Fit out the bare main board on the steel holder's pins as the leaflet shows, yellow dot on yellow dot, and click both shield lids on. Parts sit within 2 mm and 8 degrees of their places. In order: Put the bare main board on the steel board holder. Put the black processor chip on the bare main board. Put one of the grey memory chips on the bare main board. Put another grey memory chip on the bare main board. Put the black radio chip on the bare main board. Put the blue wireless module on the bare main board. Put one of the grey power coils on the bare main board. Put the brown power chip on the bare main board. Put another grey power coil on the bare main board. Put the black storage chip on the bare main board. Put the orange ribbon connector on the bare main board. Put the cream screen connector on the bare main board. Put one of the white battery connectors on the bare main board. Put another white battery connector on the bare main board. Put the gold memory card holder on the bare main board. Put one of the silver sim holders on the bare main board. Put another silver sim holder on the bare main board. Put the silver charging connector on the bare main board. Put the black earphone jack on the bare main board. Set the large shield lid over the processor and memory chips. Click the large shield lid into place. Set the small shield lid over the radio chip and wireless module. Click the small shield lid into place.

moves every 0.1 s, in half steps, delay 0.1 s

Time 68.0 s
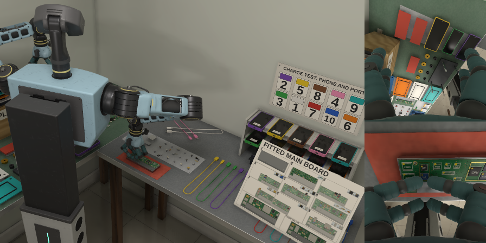C532 R463774605495600493582500442005t519490609i519510610m481510609r481490609e522683572 L349698661500600500597500475112t519566631i519434631m481434631r481566631e293655611

R576482498e529468453
R600486499e532464441
R616490501
R626494501500498500500
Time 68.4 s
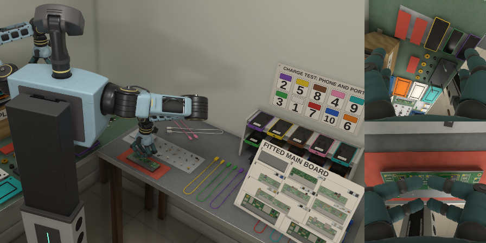C532 R477772605495600493582500442005t519490609i519510610m481510609r481490609e527678562 L349698661500600500597500475112t519566631i519434631m481434631r481566631e293655611

R630496500
R630498500
R630500500
R626504501
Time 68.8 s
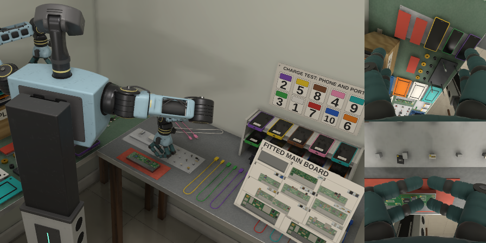C532 R499771606494600493582501443005t519490609i519510610m481510609r481490609e530674552 L349698661500600500597500475112t519566631i519434631m481434631r481566631e293655611

R618506501
R600506501
R578504498
R552504497
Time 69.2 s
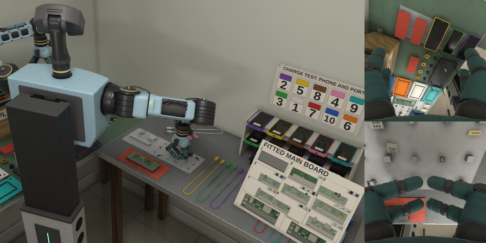C532 R517772606494600493582501443005t519490609i519510610m481510609r481490609e530674548 L350698661500600500597500475112t519566631i519434631m481434631r481566631e293655611

R532504497
R516502498
hold
hold
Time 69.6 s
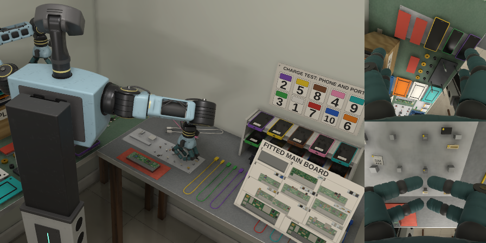C532 R522773606495600493582500443005t519490609i519510610m481510609r481490609e530674547 L349698661500600500597500475112t519566631i519434631m481434631r481566631e293655611

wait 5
R498498500
hold
hold
hold
R500508498
